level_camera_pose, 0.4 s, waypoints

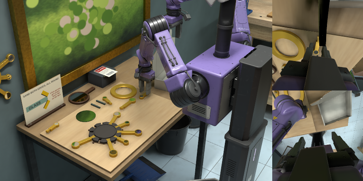R 171 701 1648, 0 100 0, 62 0 78, 94. L 40 990 1638, 1 100 0, 79 -1 -62, 32. Base. Camera 1035, 0 52 86, 100 1 0
R543675662500600500562500578094 L510747660501600500579499438032 B500500500

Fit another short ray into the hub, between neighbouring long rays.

L510752659501600500579499438032
